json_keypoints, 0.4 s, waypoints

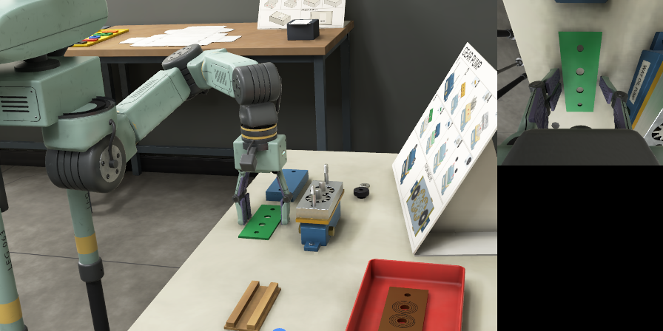R 539 73 877, 0 0 -100, 100 0 0, 66. Base. Camera 920 -1076 1406, -31 89 -34, 95 31 -7
{"arm": {"points": [538.5, 73.8, 997.1, 495.7, 73.1, 877.1, 581.5, 73.4, 877.1]}, "base": [0.0, 0.0, 0.000]}

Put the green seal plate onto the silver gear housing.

{"arm": {"points": [538.4, 73.8, 997.1, 505.7, 73.1, 877.0, 571.5, 73.4, 877.2]}, "base": [-0.1, 0.0, 0.000]}
